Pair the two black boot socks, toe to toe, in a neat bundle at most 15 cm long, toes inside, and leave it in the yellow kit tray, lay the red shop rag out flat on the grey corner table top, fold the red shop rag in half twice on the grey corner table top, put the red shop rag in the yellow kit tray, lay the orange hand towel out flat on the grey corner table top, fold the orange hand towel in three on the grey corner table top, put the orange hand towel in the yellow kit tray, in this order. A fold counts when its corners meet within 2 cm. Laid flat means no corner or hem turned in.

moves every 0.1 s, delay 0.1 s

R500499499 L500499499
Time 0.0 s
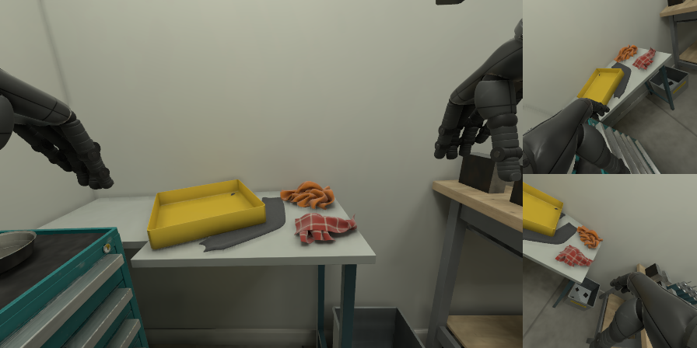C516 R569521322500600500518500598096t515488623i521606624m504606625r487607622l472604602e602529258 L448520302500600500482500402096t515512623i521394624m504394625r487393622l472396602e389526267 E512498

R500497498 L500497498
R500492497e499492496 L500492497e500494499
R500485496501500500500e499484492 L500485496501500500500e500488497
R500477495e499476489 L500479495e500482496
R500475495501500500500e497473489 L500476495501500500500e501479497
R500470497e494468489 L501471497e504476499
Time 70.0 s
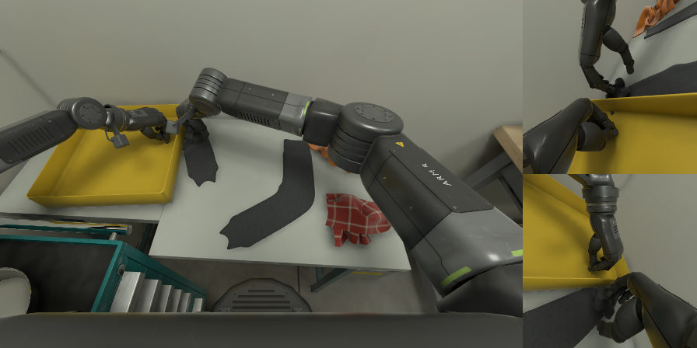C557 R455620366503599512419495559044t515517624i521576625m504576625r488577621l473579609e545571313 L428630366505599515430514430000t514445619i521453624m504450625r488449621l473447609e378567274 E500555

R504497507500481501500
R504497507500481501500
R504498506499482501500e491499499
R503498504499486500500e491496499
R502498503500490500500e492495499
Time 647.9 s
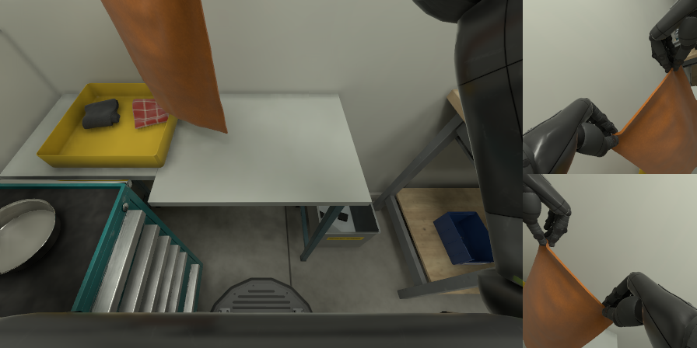C557 R469521362502594534505466594000t514541625i521551626m504550625r487547622l472549609e541506300 L423521383523594525436534431000t515464625i520450626m505452625r487453622l472451609e395521288 E500555

hold
hold
R505499502500499500500 L505499501500499500500
R509500506 L509500503
R516500512501497500500 L515500506501497500500
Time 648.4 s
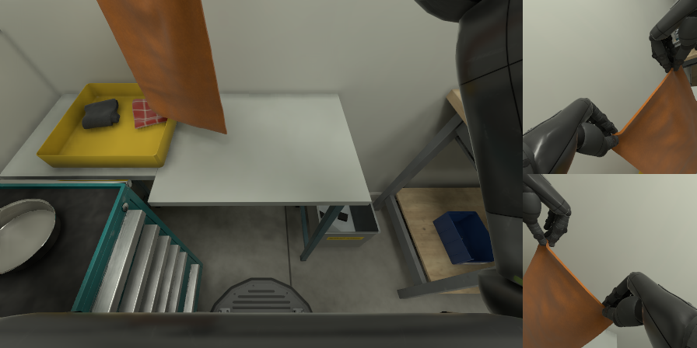C557 R470521363502594534505466594000t514541625i521551626m504550625r487547622l472549609e543506301 L424521383523594525436534431000t515464625i520450626m505452625r487453622l472451609e395521289 E500555

R523499516501496501500 L521499509501496500500
R530499522501494501500 L527498512501494500500
R535499526501493501500 L533498514501493499500
R539499530502492500500 L536499516502492499500
R540500531502492500500e534510507 L537499517502492499500
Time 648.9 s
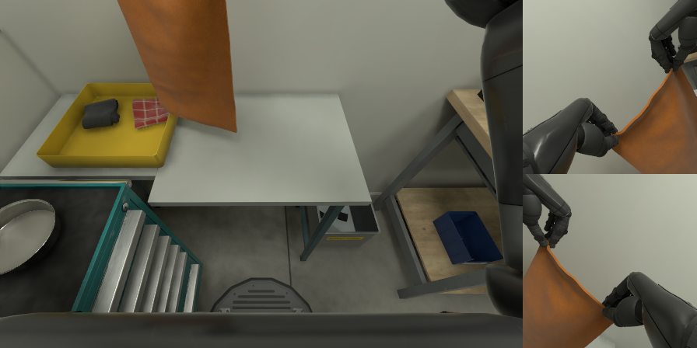C557 R480521372499593536498464593000t514541625i521551626m504550625r487547622l472549609e553509304 L433521388522594527441535427000t515464625i520450626m505452625r487453622l472451609e398520291 E500555

R540500532502492500500 L537500517502492499500
R540501531502492501500 L537500517502492499500e519491509
R540503531502492501500 L537502517502492499500
R541504532502492501500 L537503517502492499500
R541505532502492500500 L537505517502492499500
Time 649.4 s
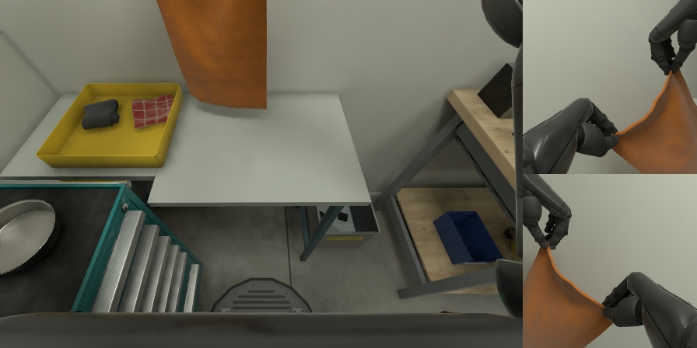C557 R498522387493592538486462591000t514541625i521551626m504550625r487547622l472549609e568515307 L450522397519593533452538421000t515464625i520450626m505452625r487453622l472451609e406517295 E500555

R540506532502492500500 L537507518502492499500
R539508531502492500500 L537507518502492499500
R538508530502492501500 L536508517502492499500
R535510529502493501500 L532510516502493500500e530497511
R529512526502494501500 L527512515502494500500
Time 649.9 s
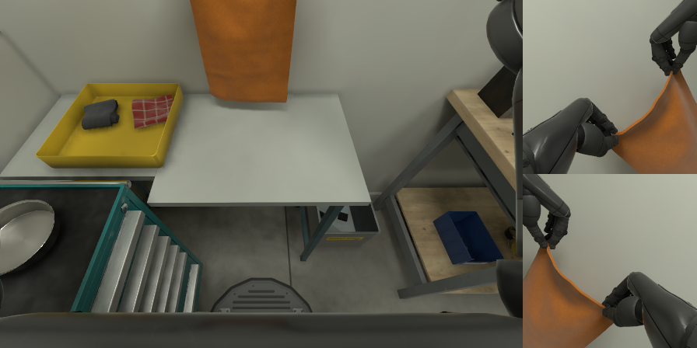C557 R516526403488592539474460588000t514541625i521551626m504550625r487547622l472549609e576524309 L467526406516591537463541416000t515463625i520450626m505452625r488453622l472451609e417515301 E500555

R521516522502496500500 L519515514501495500500
R514517518 L513517513501497499500
R507517514501499500500 L506517511
R502514510500499500500 L502515509
R500511505 L500511505500499500500
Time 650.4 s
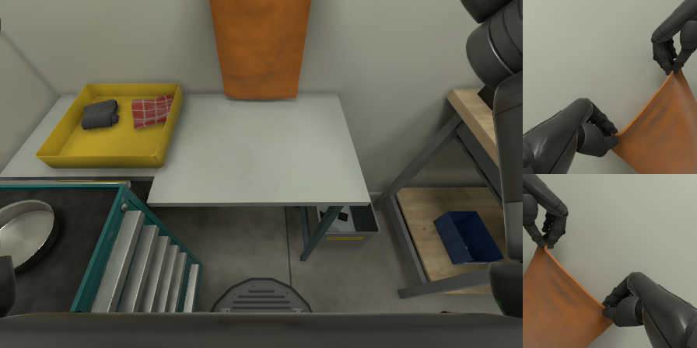C557 R525533414485591540469458585000t514541625i521550626m504550625r487547622l472549609e576530311 L475533414514591539469542415000t515463625i520450626m505453625r487453622l472451609e426517305 E500555

R500507502 L500508502
hold
hold
hold
hold
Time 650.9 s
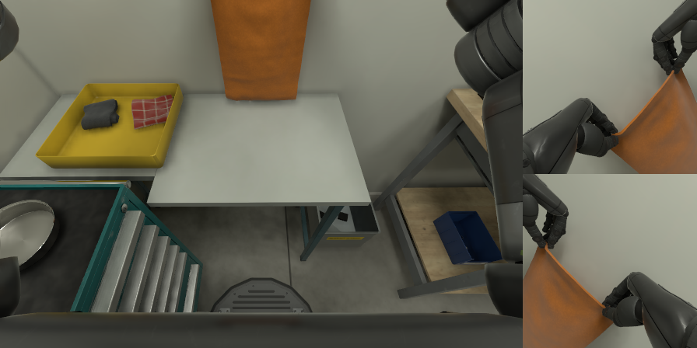C557 R525537416485591539468458585000t514541625i521550626m504550625r487547622l472549609e575532312 L475537416514591539470542414000t515463625i520450626m505453625r488453622l472451609e428520306 E500555

hold
hold
R499499498e498497500 L499499498
R498499498
hold
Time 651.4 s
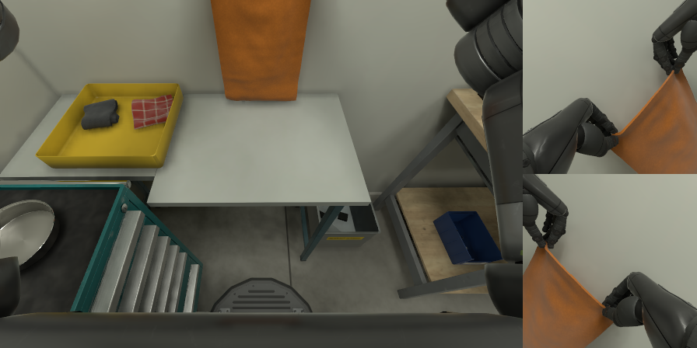C557 R525537416485591539468458585000t514541625i521550626m504550625r487547622l472549609e575532312 L475537416514591539470542414000t515463625i520450626m505453625r487453622l472451609e428520306 E500555

hold
hold
hold
hold
hold
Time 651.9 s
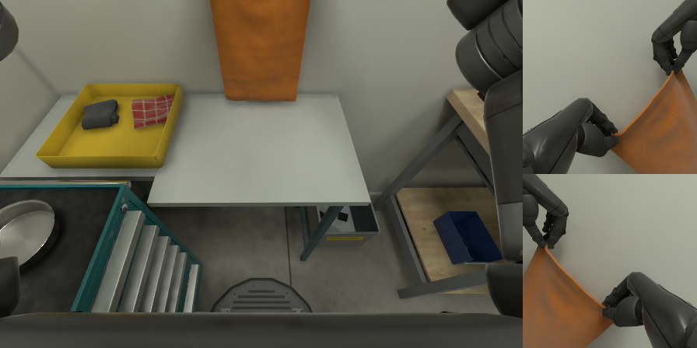C557 R525537416485591539468458585000t514541625i521550626m504550625r487547622l472549609e575531312 L475537416514591539470542414000t515463625i520450626m505453625r488453622l472451609e428520306 E500555

hold
hold
hold
hold
hold
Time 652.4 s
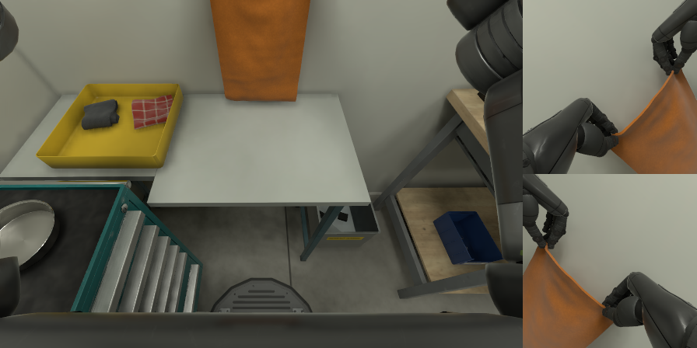C557 R525537416485591539468458585000t514541625i521550626m504550625r487547622l472549609e575531312 L475537416514591539470542414000t515463625i520450626m505453625r488453622l472451609e428520306 E500555

hold
R500501495 L500500495
R500503491 L500503491
R500506484 L500506483
R500509477499500500500 L500509477499500501500e481490489
R500514471 L500513471e478488486
R501518468499500499500 L500518469e477489484
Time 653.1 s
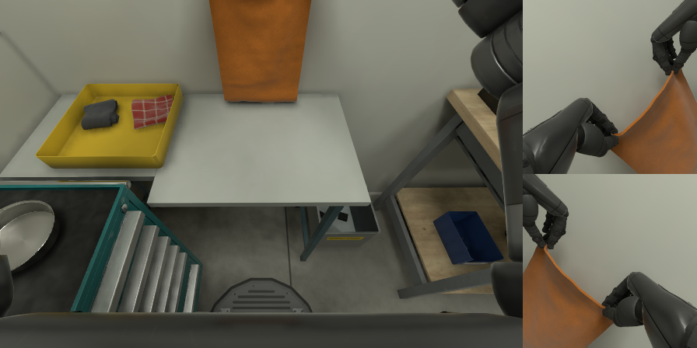C557 R525540411485591539468458585000t514541625i521550626m504550625r487547622l472549609e582533310 L475540411514591539470542414000t515463625i520450626m505453625r487453622l472451609e422517303 E500555

R501522467 L500522467e476491484
R500524467 L500525466e478492485
R500528465 L500528465e479494485
R500531464 L500531464e480498487
R500534463 L500534462e480503489
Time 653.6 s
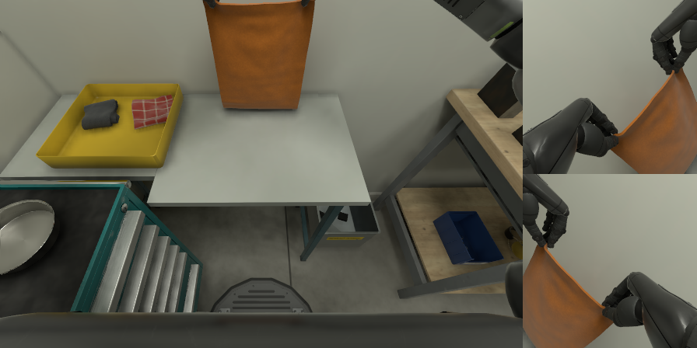C557 R525551397486591539468459585000t514541625i521550626m504550625r487547622l472549609e596538306 L475551396513591539470541414000t515463625i520450626m505453625r488453622l472451609e411512296 E500555

R500537462 L501536461
R500537462e522516487 L500538461e487509496
R500538461e520516487 L500538462e479519496
R500538461 L500538461
R500538461 L500538462
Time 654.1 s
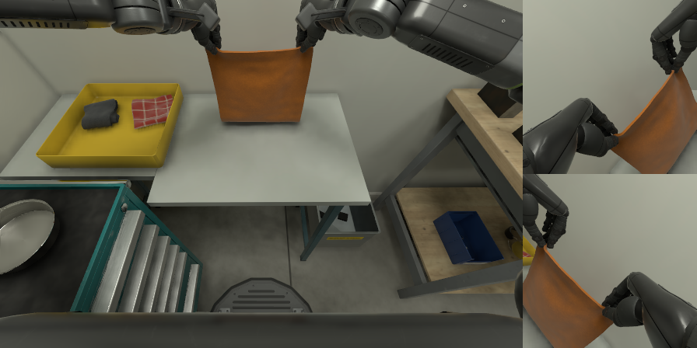C557 R525568379486591539468459585000t514541625i521550626m504550625r487547622l472549609e608546300 L475568379513591539470541414000t515463625i520450626m505453625r488453622l472451609e401516291 E500555

R499538462 L500538462
R499538462 L500538462
R500539462 L500539461e488524499
R500538461 L500538461e490522499
R500538461e511520488 L500538461499500500500
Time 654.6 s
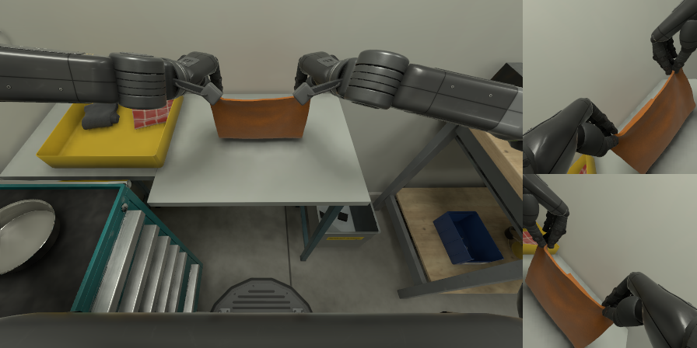C557 R525587362486591539468459585000t514541625i521550626m504550625r487547622l472549609e615556294 L475587361513591539470541414000t515463625i520450626m505453625r487453622l472451609e392529290 E500555

R500538462e508520489 L501538462
R500538462e507521489 L500538462
R500539462 L500539462
R500538461 L500539461
R500537462 L500538462
